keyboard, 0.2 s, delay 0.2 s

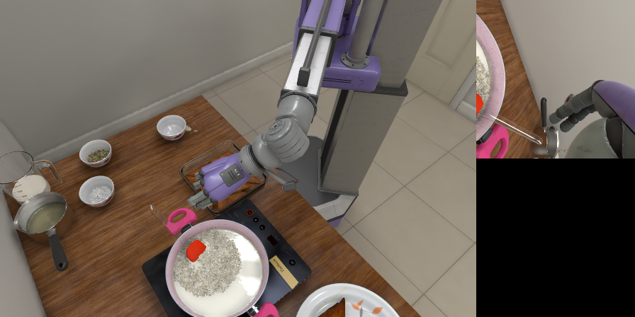R -69 648 412, -45 82 36, -71 -9 -69, 62, tips 15 9 122, 24 86 123, 6 86 122, -9 32 78, -18 32 70. Camera 929, 0 78 62, 100 0 0

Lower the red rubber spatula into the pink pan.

esc
